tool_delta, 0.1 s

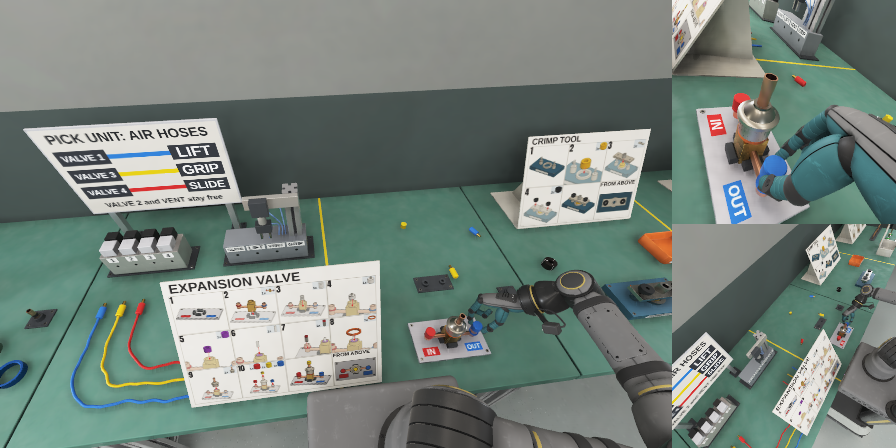R 338 670 308, -28 91 -30, -74 0 67, 9, tips 13 24 105, 13 55 105, 6 37 57. Base. Camera 738, 0 72 69, 100 0 0

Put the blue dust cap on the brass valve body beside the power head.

R496500508500500500491t500504499i500496499m500500500 B500500500
